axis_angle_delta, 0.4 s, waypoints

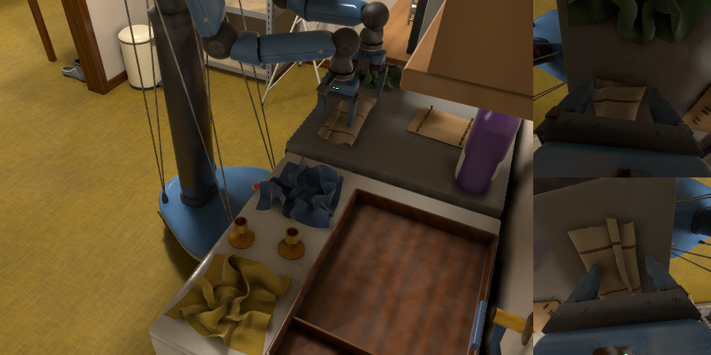R 460 -76 891, 0 0 -100, -100 1 0, 78. L 481 112 897, 0 0 -100, 100 -1 0, 94. Base. Camera 757 -1108 1610, -33 66 -67, 89 45 0

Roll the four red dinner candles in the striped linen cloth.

right position: 0.0 0.0 -0.4; rotation: -0.14 0.98 0.12 0.1; gripper: 7.2
left position: 0.0 0.0 0.0
base: 0.0 0.0 0.0
